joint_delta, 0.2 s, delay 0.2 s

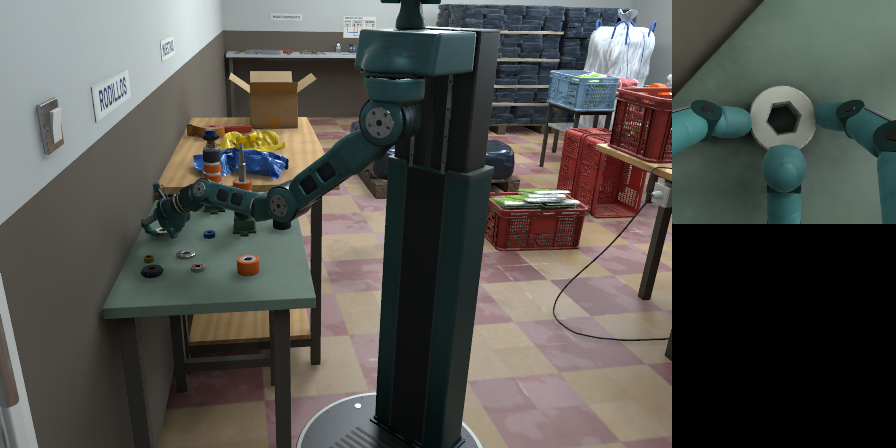R joints 76 43 50 29 -34 104, 238 -681 8, -13 -63 -77, -88 43 -21, 42, tips 0 -33 144, 29 17 155, 19 -11 99. Torso joints 547. Base. Camera 1015 725 636, -68 -64 -36, -69 73 2

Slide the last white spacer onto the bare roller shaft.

R530465726464305558485t500502500i495497499m500501501 B500500500
